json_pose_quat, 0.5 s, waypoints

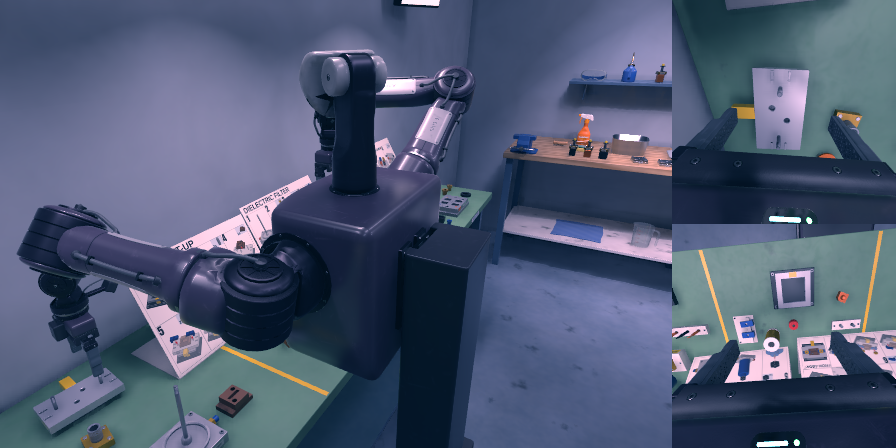R 334 -389 379, 0 0 -100, 0 100 0, 110. L 624 208 121, 0 0 -100, -98 18 0, 110. Base. Camera -261 575 766, 48 -78 -39, -86 -52 -2
{"right": {"position": [0.334, -0.389, 0.379], "rotation": [0.001, 0.000, -1.000, -0.001], "gripper": 0.110}, "left": {"position": [0.624, 0.208, 0.121], "rotation": [0.000, -0.642, 0.767, 0.000], "gripper": 0.110}, "base": [0.000, 0.000, 0.000]}

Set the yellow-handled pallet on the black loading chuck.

{"left": {"position": [0.631, 0.216, 0.075], "rotation": [0.001, -0.660, 0.751, -0.002]}}
